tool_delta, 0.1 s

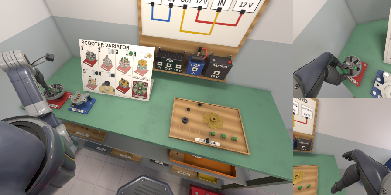R 484 292 89, 0 87 49, 69 -36 63, 96, tips 15 -12 123, 21 106 124, 4 106 125, -13 107 122, -28 104 102. L -511 476 452, -1 100 -3, 68 -1 -74, 3, tips 15 -34 124, 16 -57 125, 6 -46 62, -10 -43 56, -22 -42 51. Base. Head 18 52. Camera 1422, 0 78 62, 100 0 0

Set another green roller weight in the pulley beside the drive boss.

R500500500 L486464523501496494497t503485495i502512495m500500500r500500500l501501500 B500500500 E500500
